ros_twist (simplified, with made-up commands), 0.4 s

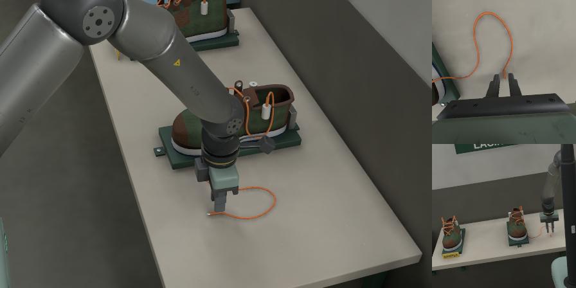R 541 138 40, 2 0 -100, -10 -99 0, 19. Camera 235 -607 932, 27 68 -68, 95 -32 5

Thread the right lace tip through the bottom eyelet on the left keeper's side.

twist: {linear: {x: -0.001, y: -0.001, z: -0.008}, angular: {x: 0.00, y: 0.00, z: 0.00}}
gripper: {position: 0.012}
